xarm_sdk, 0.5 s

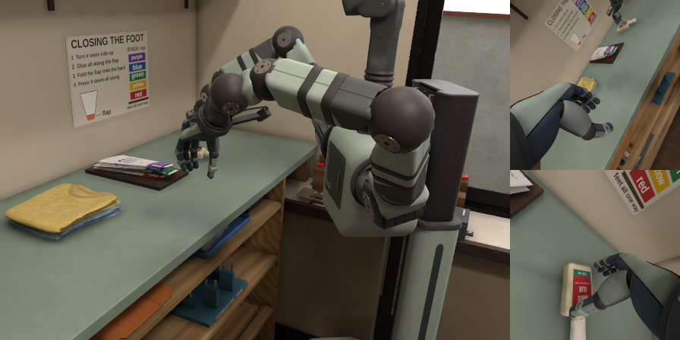R 476 -508 850, -1 0 -100, 58 -81 -1, 80, tips 13 -7 104, 17 86 105, 3 86 105, -11 86 102. L 443 137 998, -2 -7 -100, -62 78 -5, 40, tips 13 -13 104, 18 -66 105, 3 -65 105, -11 -66 102. Base. Camera 445 1027 1331, -11 -93 -35, -99 10 4
right.set_servo_cartesian([476.0, -507.5, 850.4, -179.5, 0.7, 35.5])
right.set_gripper_position(840)
right.move_thumb(12.7, -6.7, 104.2)
right.move_index(17.5, 85.5, 105.1)
right.move_middle(3.1, 85.5, 105.3)
right.move_ring(-10.7, 85.7, 102.2)
left.set_servo_cartesian([442.7, 137.0, 998.3, -177.3, -3.3, -141.9])
left.set_gripper_position(417)
left.move_thumb(12.7, -13.2, 104.1)
left.move_index(17.8, -65.6, 105.3)
left.move_middle(3.3, -65.0, 105.4)
left.move_ring(-10.8, -66.0, 102.4)
base.move(0.0, 0.0, 0.0)

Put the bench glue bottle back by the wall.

right.set_servo_cartesian([477.9, -506.4, 850.9, -180.1, 0.7, -13.9])
right.move_index(17.4, 85.6, 105.1)
right.move_middle(3.0, 86.0, 105.0)
right.move_ring(-10.7, 85.9, 102.1)
left.set_servo_cartesian([443.3, 137.3, 998.0, -177.3, -3.3, -141.9])
left.move_thumb(12.6, -13.2, 104.1)
left.move_index(17.5, -65.2, 105.3)
left.move_middle(3.6, -65.1, 105.0)
left.move_ring(-10.7, -66.4, 102.4)
base.move(0.1, 0.0, 0.0)
